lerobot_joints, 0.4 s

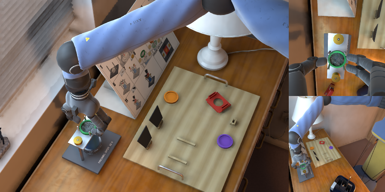R joints 89 29 -114 70 -67 7 -43, 918 -270 914, -1 0 -100, -100 7 1, 52, tips 0 -38 163, 15 36 167, -15 36 162. Torso joints 858. Base. Camera 406 408 2222, 24 -53 -81, -92 -39 -1
{"j1.pos": 89.0, "j2.pos": 29.2, "j3.pos": -113.8, "j4.pos": 69.9, "j5.pos": -66.7, "j6.pos": 7.4, "j7.pos": -43.5, "grip.pos": 34, "thumb_x.pos": 0.0, "thumb_y.pos": -38.1, "thumb_z.pos": 162.9, "index_x.pos": 15.2, "index_y.pos": 36.0, "index_z.pos": 166.6, "middle_x.pos": -15.2, "middle_y.pos": 36.1, "middle_z.pos": 162.0, "t1.pos": 858.0, "forward.pos": 0.0, "left.pos": 0.0, "turn_left.pos": 0.0}

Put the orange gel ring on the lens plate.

{"j1.pos": 89.1, "j2.pos": 29.2, "j3.pos": -113.8, "j4.pos": 69.8, "j5.pos": -66.8, "j6.pos": 7.5, "j7.pos": -43.5, "grip.pos": 36, "thumb_x.pos": 0.0, "thumb_y.pos": -38.6, "thumb_z.pos": 163.2, "index_x.pos": 15.2, "index_y.pos": 38.2, "index_z.pos": 165.1, "middle_x.pos": -15.2, "middle_y.pos": 38.1, "middle_z.pos": 166.0, "t1.pos": 858.0, "forward.pos": 0.0, "left.pos": 0.0, "turn_left.pos": 0.0}
